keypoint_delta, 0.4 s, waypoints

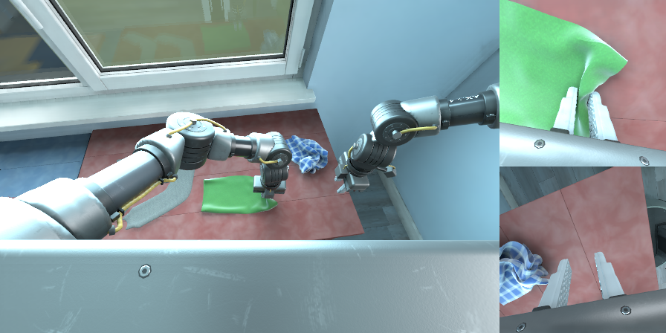R 302 627 274, 0 100 0, 0 0 -100, 32. L 65 755 288, -3 100 1, 100 3 -5, 16. Base. Head 0 61. Camera 1549, 0 88 48, 100 0 0

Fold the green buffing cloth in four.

R500500501 L494504501487501499506501498 B500500500 E500500
